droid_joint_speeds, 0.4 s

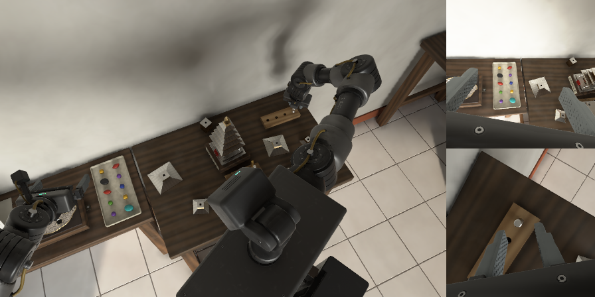R joints 66 85 -105 88 -46 -20 -13, 328 -726 880, 9 -34 -94, -97 -26 0, 37. L joints 103 47 -67 121 -72 -4 -54, 554 163 1317, 55 -52 -65, -69 -73 0, 110. Torso joints 848. Base. Camera 21 151 2095, 31 -36 -88, -78 -62 -2

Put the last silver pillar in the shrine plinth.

[-0.01, -0.04, 0.00, -0.07, 0.02, 0.03, -0.02, 0.66, 0.00, 0.00, 0.00, -0.01, 0.00, 0.00, -0.01, 0.00, 0.000, 0.000, 0.000, 0.000]
